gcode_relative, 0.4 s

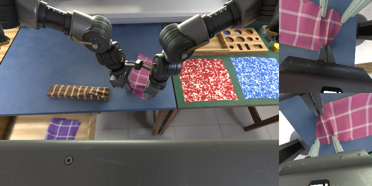R 415 -36 809, 9 25 -97, 95 -32 1, 40. L 444 53 796, -7 -25 -97, -96 28 0, 4. Base. Head 0 62. Camera 114 0 1354, 47 0 -88, 0 -100 0

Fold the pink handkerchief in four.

T1 G91 G1 X-1.0 Y2.6 Z-9.0 A-0.2 B0.0 C-2.6 S40.3
T2 G91 G1 X0.0 Y0.0 Z0.0 A0.0 B0.0 C0.0 S5.9
